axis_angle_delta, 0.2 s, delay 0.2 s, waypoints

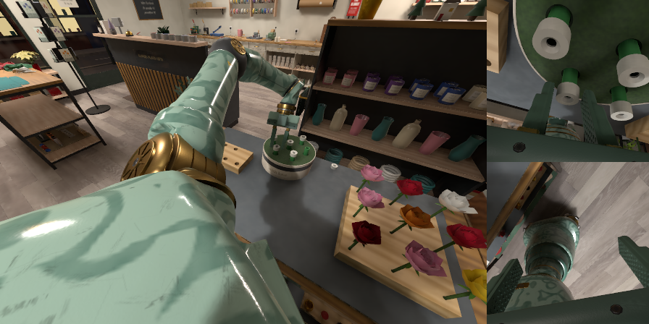R 354 -211 301, 0 0 -100, 0 -100 0, 110. L 404 515 127, -32 -35 -88, 75 -67 -1, 32. Base. Head 70 43. Camera 103 78 510, 25 69 -68, 94 -34 0

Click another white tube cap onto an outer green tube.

right position: 0.0 0.0 0.1; rotation: -0.05 -0.98 0.16 0.1
left position: 0.0 -0.1 0.4; rotation: 0.06 -0.91 0.42 0.3; gripper: 4.2
base: 0.0 0.0 0.0
head: -0.1 0.0
